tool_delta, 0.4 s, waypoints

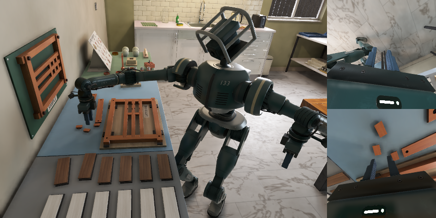R -366 647 956, 1 100 0, 7 0 100, 32. L 510 581 619, 0 100 0, -66 0 -75, 28. Base. Camera 712, 2 50 86, 100 -5 0

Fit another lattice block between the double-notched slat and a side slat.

R517488530501502503500 L500500500 B500500500
